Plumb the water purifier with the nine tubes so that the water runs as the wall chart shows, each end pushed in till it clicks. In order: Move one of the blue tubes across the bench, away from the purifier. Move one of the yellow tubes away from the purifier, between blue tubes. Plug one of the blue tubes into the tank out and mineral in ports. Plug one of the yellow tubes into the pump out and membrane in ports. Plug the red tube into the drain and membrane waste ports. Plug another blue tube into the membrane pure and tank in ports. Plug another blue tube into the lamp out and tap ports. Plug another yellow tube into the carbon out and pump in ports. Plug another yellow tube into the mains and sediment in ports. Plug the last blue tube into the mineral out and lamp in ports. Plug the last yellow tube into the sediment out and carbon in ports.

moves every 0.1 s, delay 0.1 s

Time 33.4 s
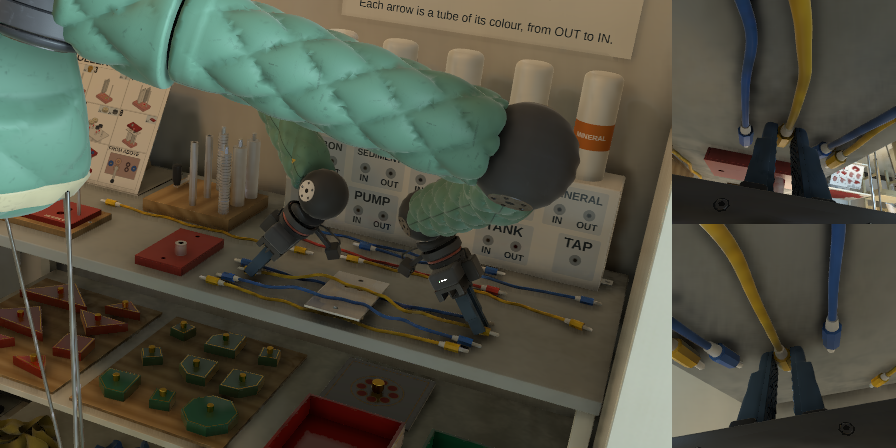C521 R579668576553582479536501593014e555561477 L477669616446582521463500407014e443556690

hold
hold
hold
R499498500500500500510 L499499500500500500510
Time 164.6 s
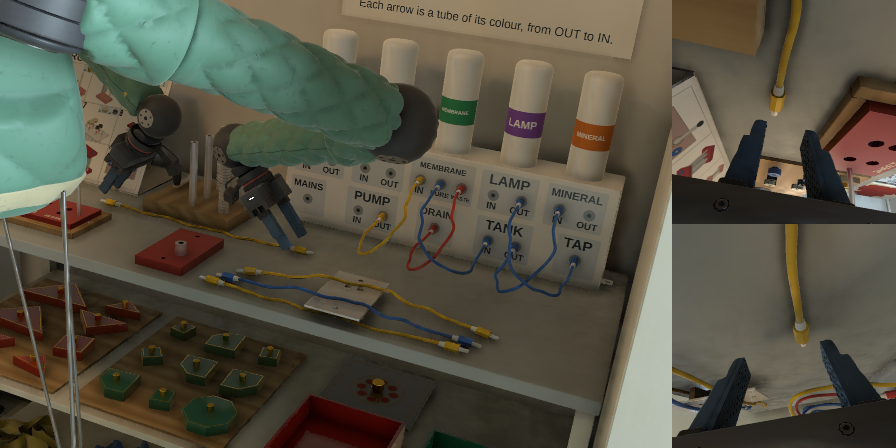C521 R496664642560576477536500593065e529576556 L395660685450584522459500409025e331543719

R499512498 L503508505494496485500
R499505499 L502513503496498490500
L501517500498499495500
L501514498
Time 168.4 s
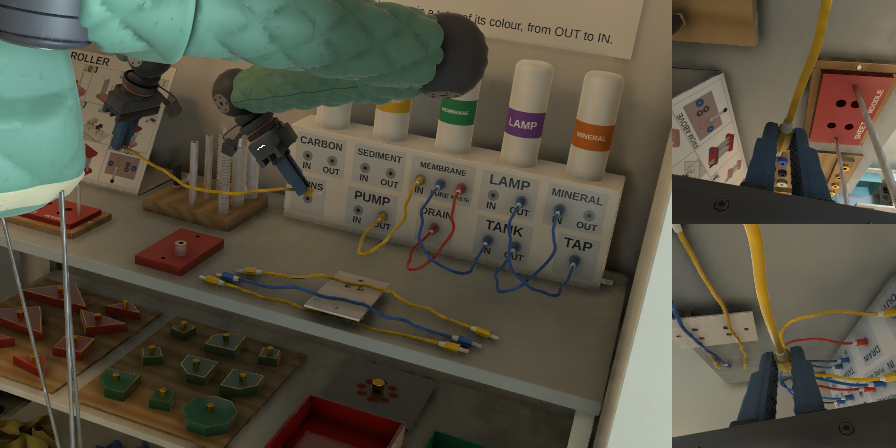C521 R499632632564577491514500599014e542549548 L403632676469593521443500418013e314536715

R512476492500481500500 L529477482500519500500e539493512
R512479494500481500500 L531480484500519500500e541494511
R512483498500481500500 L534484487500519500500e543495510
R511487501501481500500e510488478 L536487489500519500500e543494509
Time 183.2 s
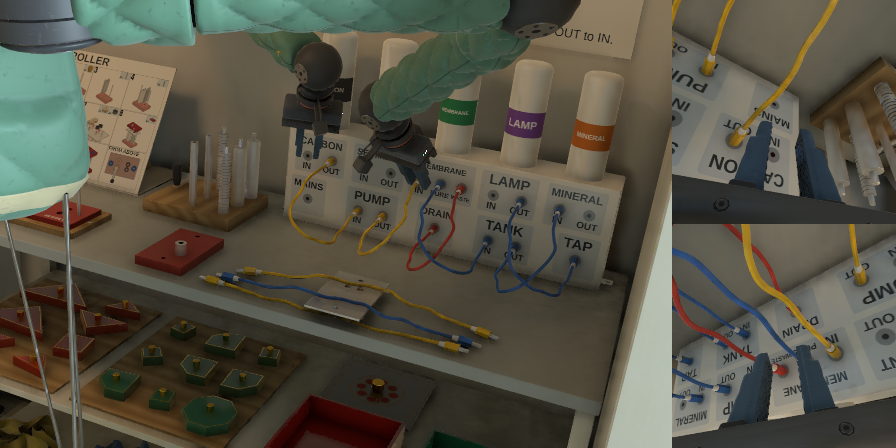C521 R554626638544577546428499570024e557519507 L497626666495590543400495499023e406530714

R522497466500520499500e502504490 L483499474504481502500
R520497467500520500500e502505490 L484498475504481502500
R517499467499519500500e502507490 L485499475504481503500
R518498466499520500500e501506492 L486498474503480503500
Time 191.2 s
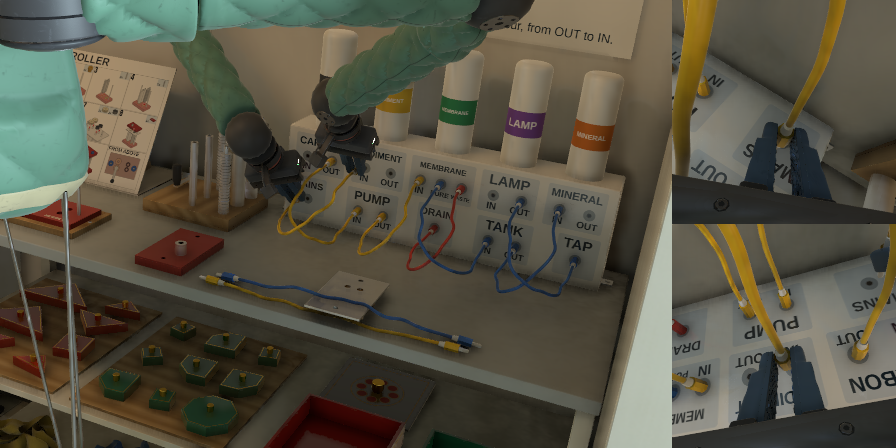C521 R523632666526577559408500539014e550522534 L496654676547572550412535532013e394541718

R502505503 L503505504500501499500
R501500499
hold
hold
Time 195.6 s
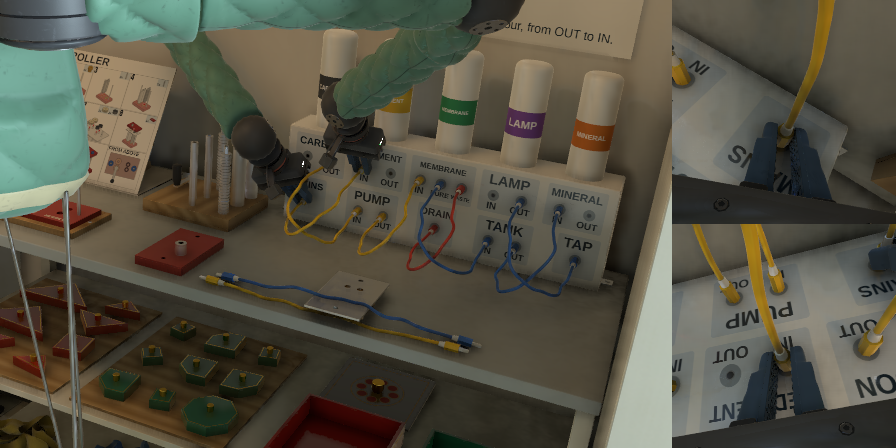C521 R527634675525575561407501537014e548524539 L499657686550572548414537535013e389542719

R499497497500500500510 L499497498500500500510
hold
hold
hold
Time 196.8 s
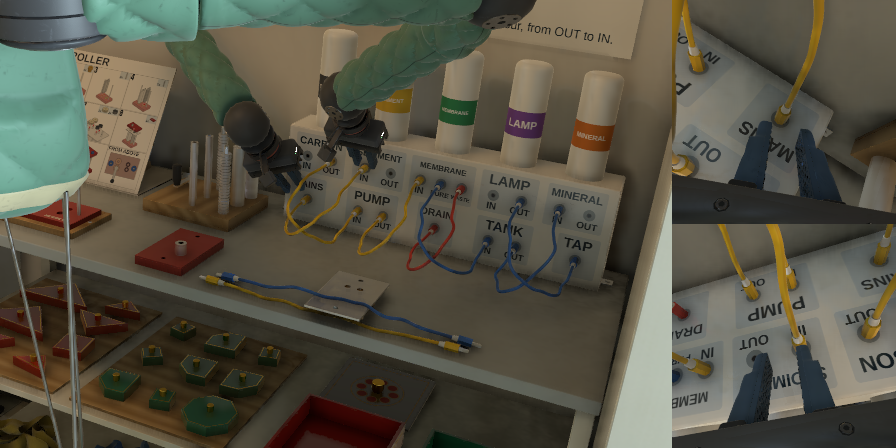C521 R529627665530575559410500545024e551520530 L492647679544573552410535527023e387539720

R529498454500519500500e508505475 L483469473498481505500
R528499454500519501500e507506475 L483472472498481505500
R525498455500519501500e507504474 L482475472498481505500
R524497455499519500500e506506475 L483479471498481505500
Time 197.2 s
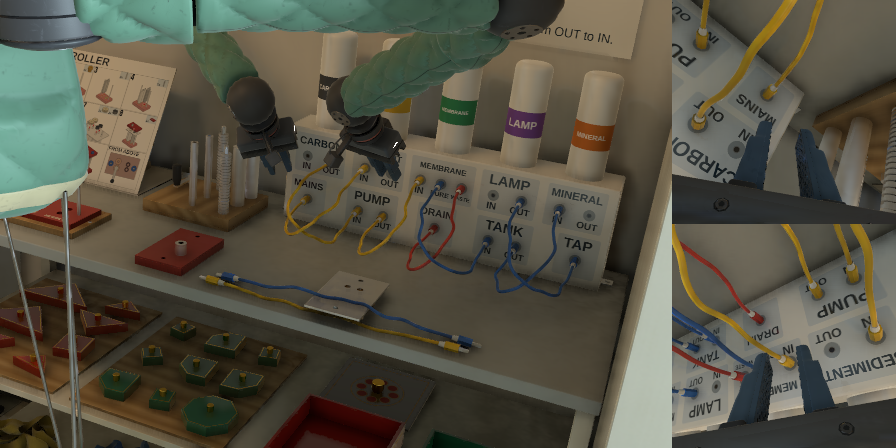C521 R540626645544575549426500567024e555521516 L485635668524577559404529501023e394536718

R523497456499519500500e505506477 L484482470498481505500e528505491
R521498455500519500500e504506478 L485487469499481505500e530508490
R521497456500519500500e504504479 L488490469499481505500e532506489
R520501455499519500500e503506479 L488496467498481505500e537498486
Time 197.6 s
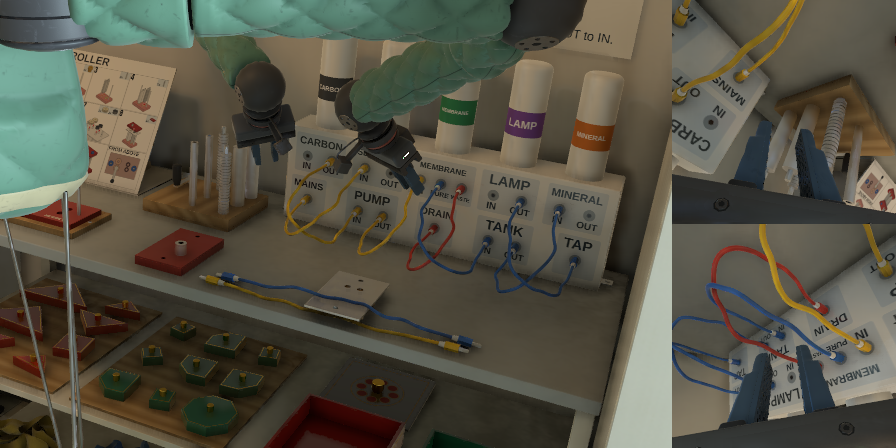C521 R550625626556575535447499585024e558522504 L478627657503579561406523474023e404537715

R520501457500519500500e503506480 L489499467498481505500e542486484
R518504456500519500500e502508480 L490503467498480505500e543484481
R516507457500519500500e502511482 L491507466498480505500e540491481
R514513457499519500500e501515484 L492512465498481505500e538497480
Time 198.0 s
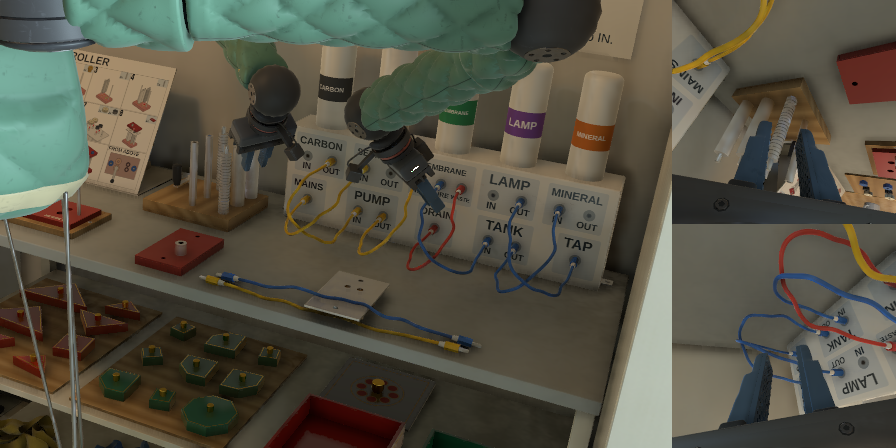C521 R558627608563576518473499596024e559523493 L473627643481580556416515449023e419533708

R514516458499519501500e500517485 L492517466498481505500e536503479
R512521460500518500500e501519487 L494522466497481504500e527516483
R510526460500518500500e500521489 L495527464497481504500
R508529461499518500500e500523490 L496530465498482504500
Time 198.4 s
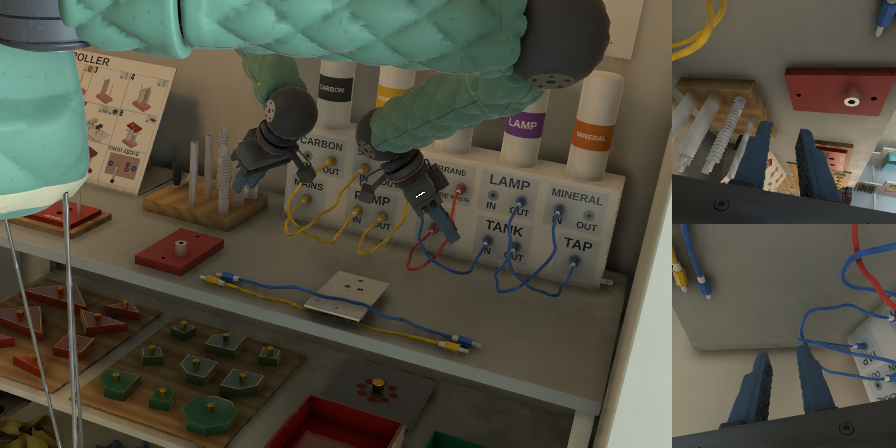C521 R564634589565576500501499600024e559529484 L470634628460580545433508426023e433534700

R508532460499519500500e499526491 L496533465498482505500
R507534463500518500500e498528493 L497533466498482504500
R507532465500517500500e498523494 L498532468498483503500
R503527475499512500500 L497528478498489502500
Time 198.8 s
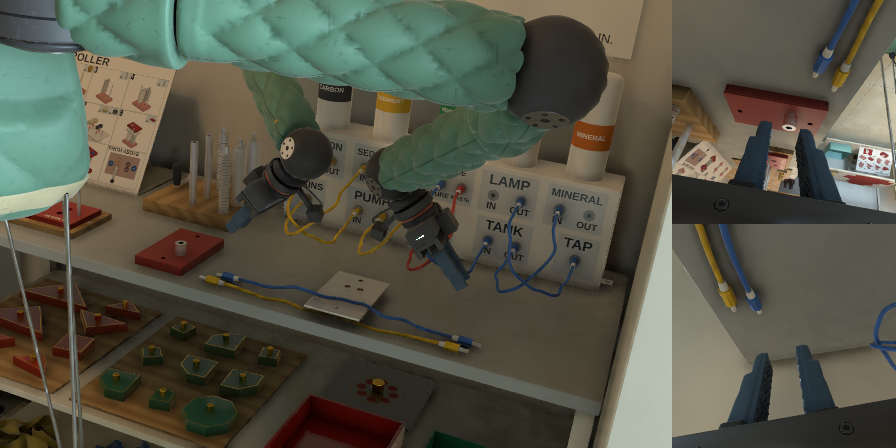C521 R568648573562577483528500596024e559539478 L469648613444577530455503411023e440550693

R500519488 L497521489499494501500
R499510498500501500500 L498511498
hold
hold
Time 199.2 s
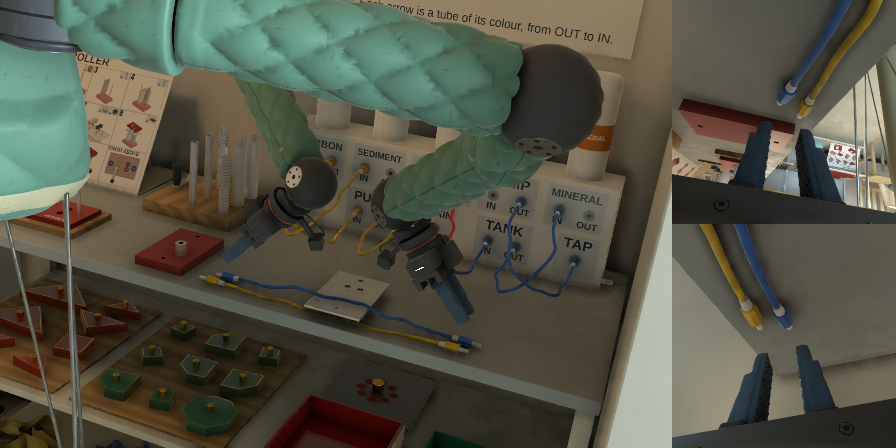C521 R569658565559577475538500592024e558545476 L468658607439576523465500406023e441560690

hold
L499499499
hold
hold
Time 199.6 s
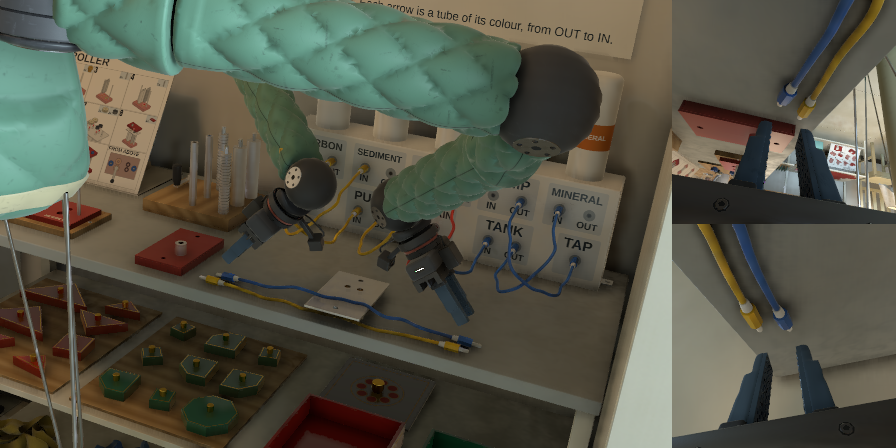C521 R569658566559577476538500593024e558545476 L468658607440576523465500406023e441560690

R497498502 L498499501
hold
R498498501
hold
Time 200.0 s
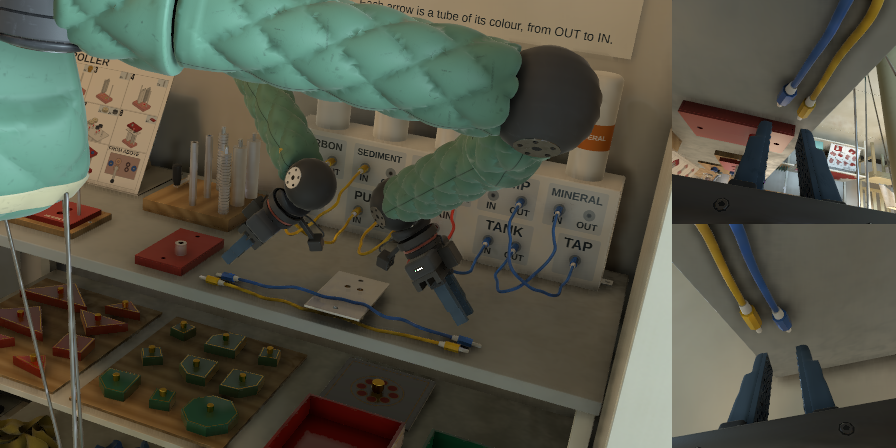C521 R569658566559577476538500593024e558545477 L468658607440576523465500406023e441560690

hold
R499501500501499501500 L499501500499502498500
R499504501501497503497 L499504501498504497500
R500509502502494506500 L499509502497507494500
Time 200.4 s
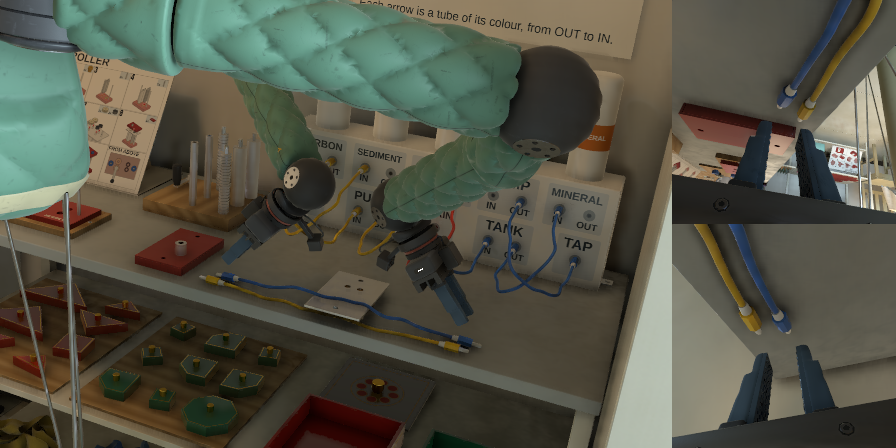C521 R569659566559578477537500593024e558545476 L468659607442578523463500407023e441560690

R501513503503492508500 L499513502496509492500
R500516501502494506500e499507499 L499516501497507494500
R500516500e499509506 L499518501499504496500
R499513501e499510509 L499515501
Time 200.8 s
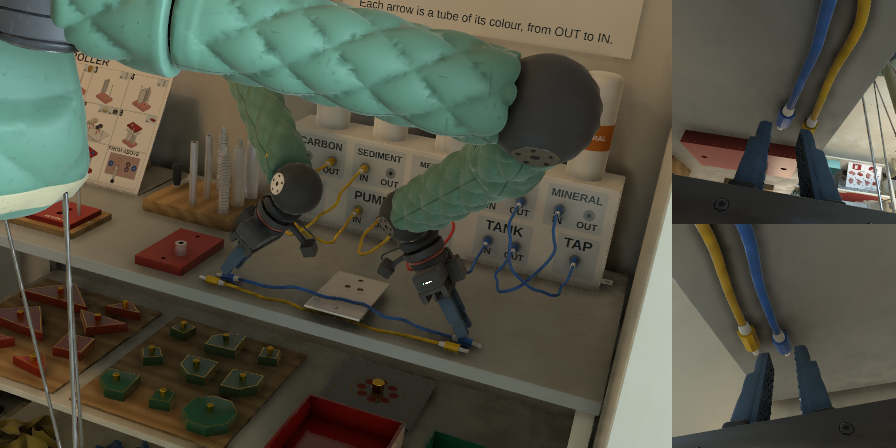C521 R570665567553583484528500596021e558547473 L468665608451583525454500411023e440561691

R498508500e499509507 L499509501
R498502500e500504505 L499503500
R499499500
hold
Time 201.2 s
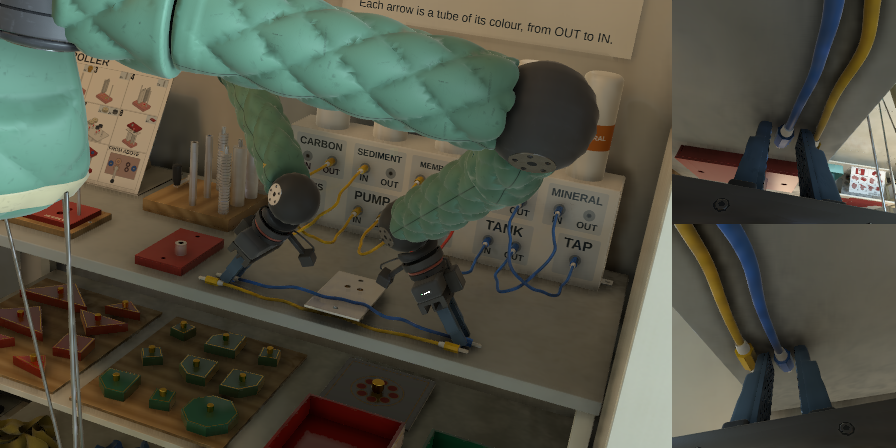C521 R570669567553583484528500596021e557549474 L468669608452584526453500412023e440563690

R499498500500500500480 L499499500500500500477
hold
hold
hold
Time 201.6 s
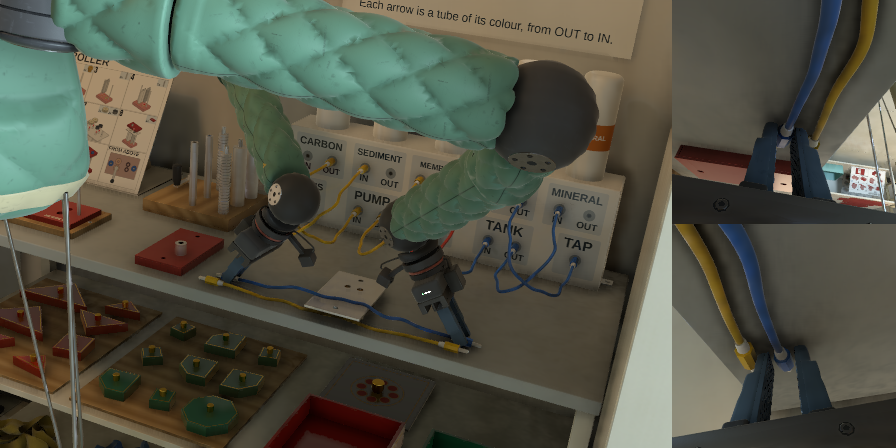C521 R570669567553583484528500596021e557549474 L468669608452584526453500412014e440563690

hold
hold
hold
hold
R498492500 L498492500
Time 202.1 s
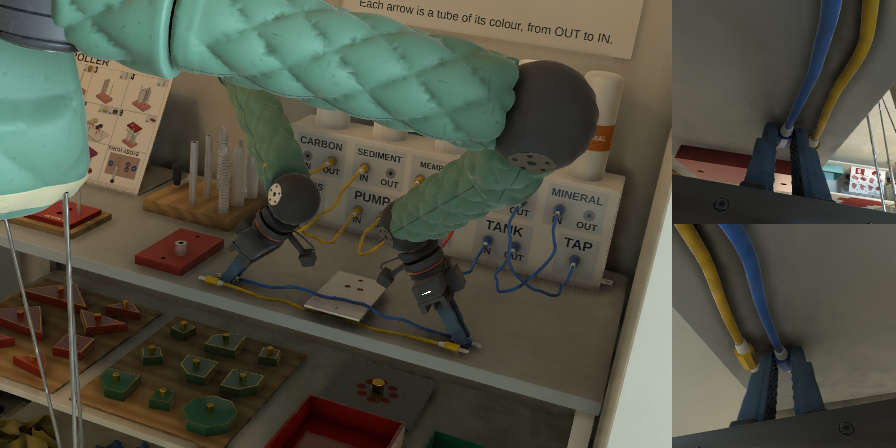C521 R570669567553583484528500596014e557549474 L468669608452584526453500412013e440563690

R499483500500499500500 L499484500
R502471502500498500500e502485496 L503472502500502500500
R506461505500496500500e502480496 L508462504500504500500
R514454510500492499500e502474496 L517455508500508500500
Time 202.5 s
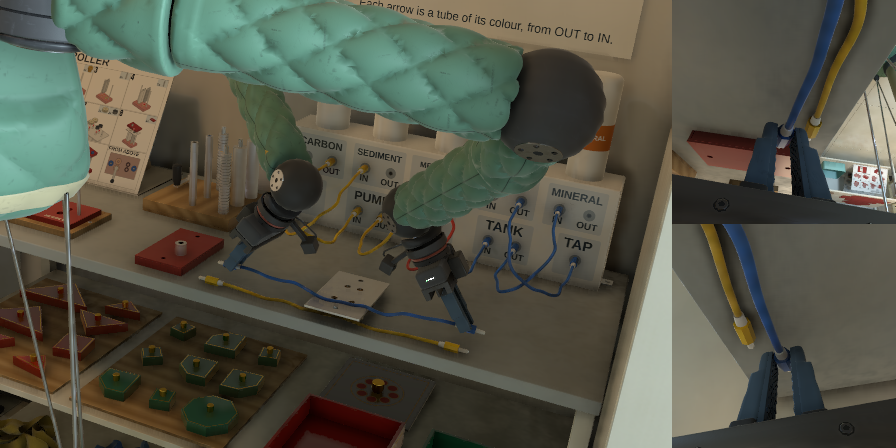C521 R571660567554583486526500597014e558545472 L469661608452584527451500413013e440560691

R520454514500488499500e501475496 L526454512501511501500
R524454517501487499500e501473494 L531454514502513501500
R524455517501486499500e501475495 L532455514502514500500e514464495
R524456517500486499500e499478495 L532456515501515500500e508480495
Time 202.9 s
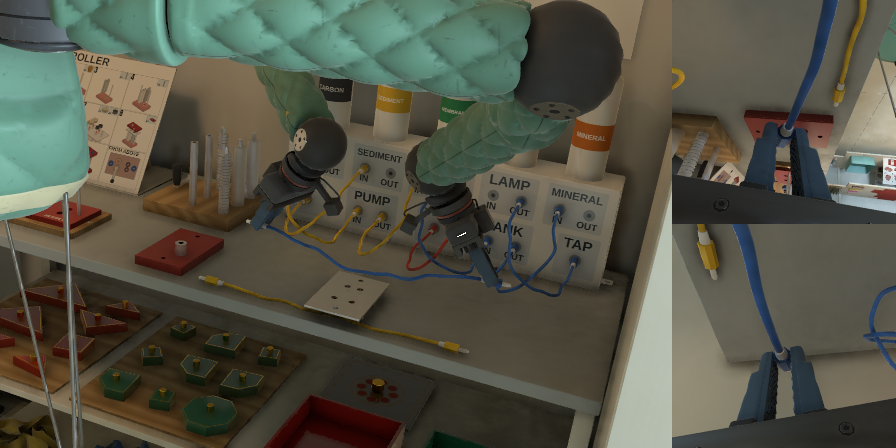C521 R580641573556583496509499600014e558532467 L481642613457583535437501422013e444545691

R525454518501485499500e499477496 L535455516501515500500e512465492
R524461520501484499500e499482498 L535463516501515501500e520451485
R525462521501483498500e499485501 L540463515502517500500e523446479
R527468523501482498500e500488504 L545468515502518500500e518461481
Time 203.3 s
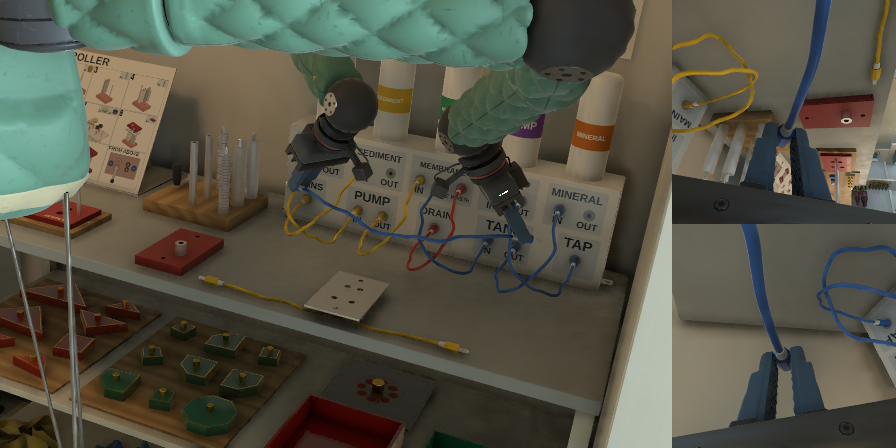C521 R592624581557582509486498599014e557522463 L497624619466582546421501439013e449528688

R526475523501482498500e500492507 L547476515502518500500e515478484
R525483525501482498500e501496511 L549484517502518500500e515487484
R524490526501481498500e502500514 L549491516501519500500
R523496527501481499500e503504518 L551497516501519500500
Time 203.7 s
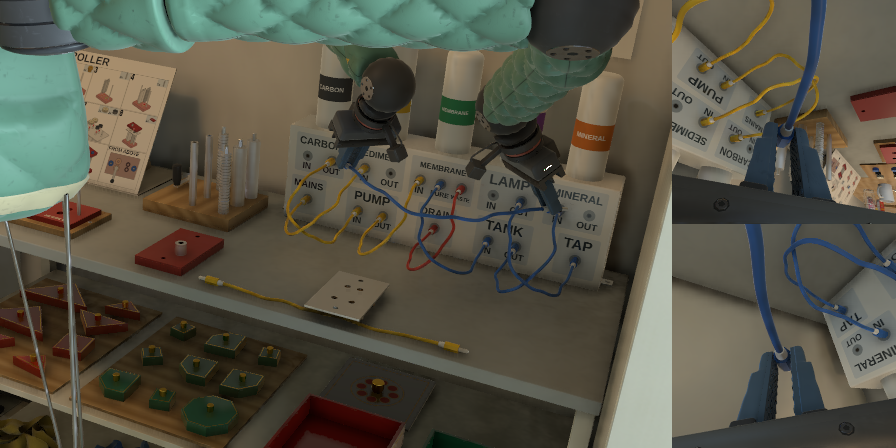C521 R604615591554580525460498592014e557516463 L518615625479581555408502462013e455514681

R521500526501481499500e503505521 L553501514502519500500
R519504525501481498500e503506524 L553505513502519500500
R518507525501481498500e503508527 L553508512501519499500e516521485
R516509526501482499500e503508531 L553511511501519499500
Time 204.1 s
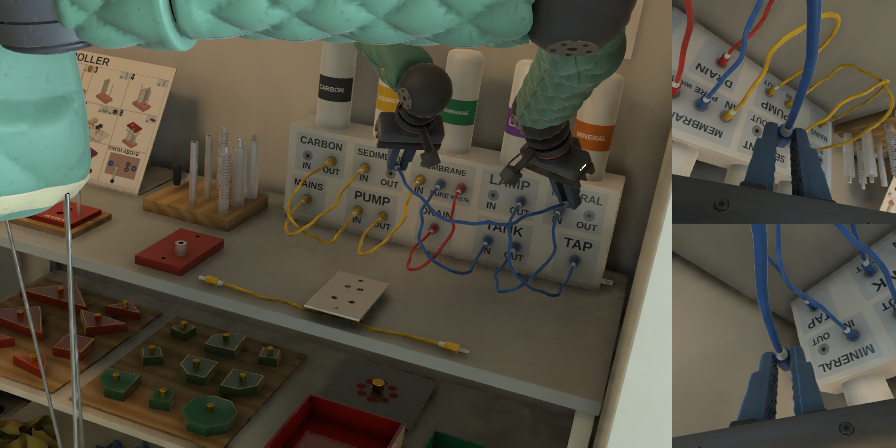C521 R614617602546579541435498576014e558516469 L542616631494579561401501489013e462512674

R515512525501483499500e503519528 L552515512501518499500
R513514524501484498500e503530525 L553516510501518499500
R511516521501485498500 L551517509501517500500
R509515520501485499500 L551517507502517500500
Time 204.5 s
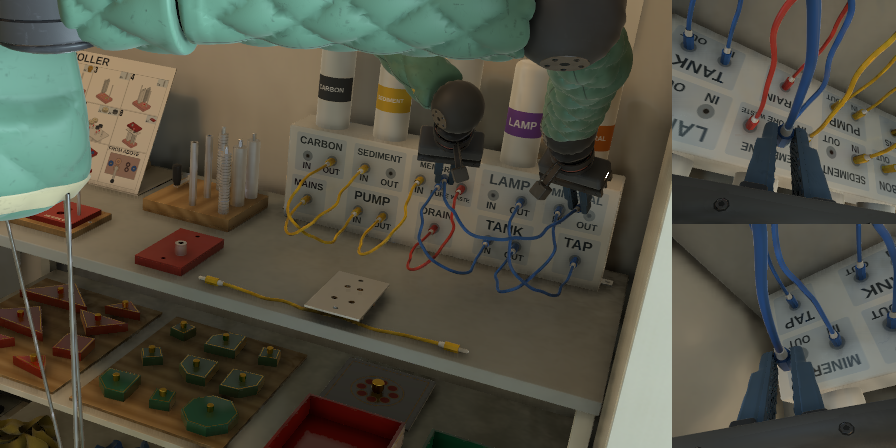C521 R622623613536578552418499558014e559521477 L566623635510578562401501515013e467519667

R509514519501486499500 L547518508501516499500
R509516522501488499500 L538518511501513499500
R509518524501490499500 L527517514500509499500
R506516520500494499500 L515516513
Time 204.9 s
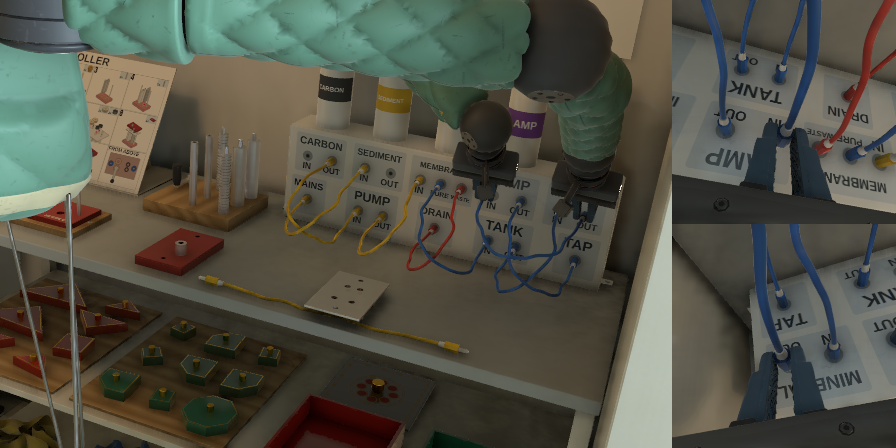C521 R627630622525577559409499541014e559531485 L586630639522577560406499535013e473526659

R502510513500498499500 L505511511500501499500
R499503506 L500505506
hold
L498499499
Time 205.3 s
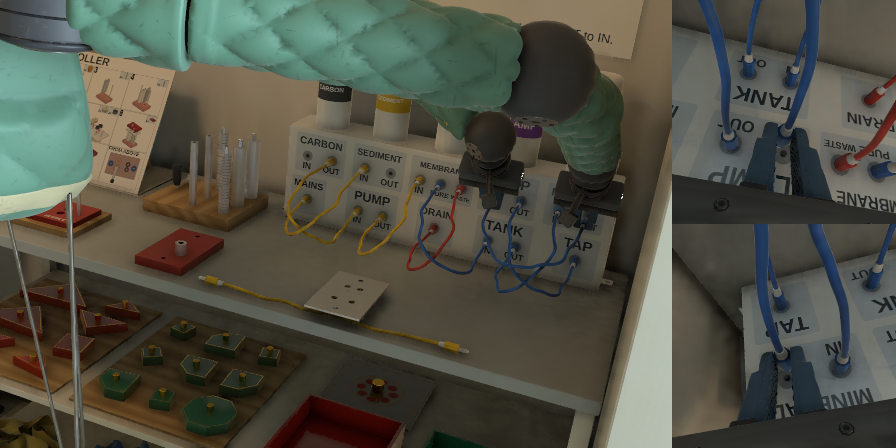C521 R629635627524577560407500537014e559540491 L589635643524577560407500537014e474530658

hold
R498498501
hold
L498499502
